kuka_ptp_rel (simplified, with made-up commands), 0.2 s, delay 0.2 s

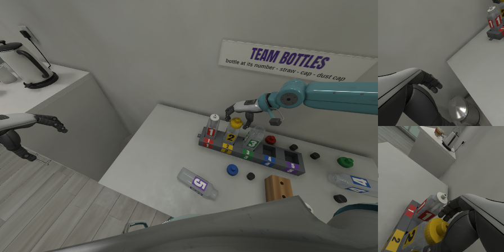R joints 111 73 -126 115 87 -32 -3, 443 -285 191, 0 1 -100, 72 69 1, 63, tips 16 8 125, 21 86 125, 4 86 125. L joints 113 96 -103 125 88 -58 5, 397 373 293, 0 0 -100, -90 43 0, 85, tips 15 3 124, 21 -97 125, 4 -97 125. Torso joints 352. Base. Camera 127 -13 622, 61 -11 -78, -18 -98 0

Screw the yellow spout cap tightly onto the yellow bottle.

R: PTP_REL {A1 -5.06, A2 -2.97, A3 6.05, A4 -7.54, A5 14.45, A6 -9.68, A7 -25.77}
R: GRIP(63.0)
L: GRIP(84.5)
